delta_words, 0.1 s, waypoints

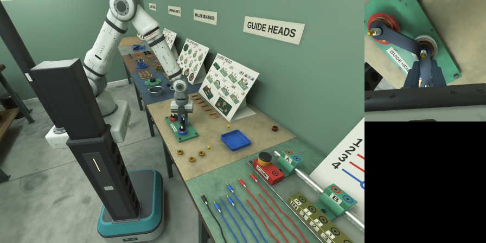R -30 583 787, 0 100 -1, 99 0 -12, 21. Base. Camera 637, -4 59 80, 100 6 0

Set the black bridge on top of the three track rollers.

R right 0 tipaway 0 open 10
